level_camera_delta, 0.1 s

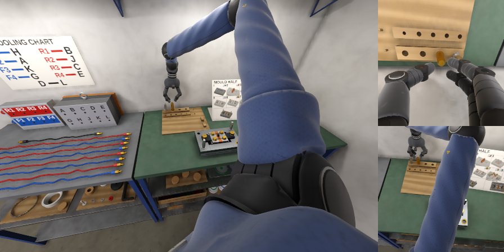R -133 484 893, -9 100 4, -99 -8 -15, 25, tips 0 -25 176, 15 23 178, -15 23 178. Base. Head -44 40. Camera 608, 0 65 76, 100 0 0

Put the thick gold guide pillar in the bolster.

R499526500500500500501t500500500i500500500m500500500 B500500500 E500500
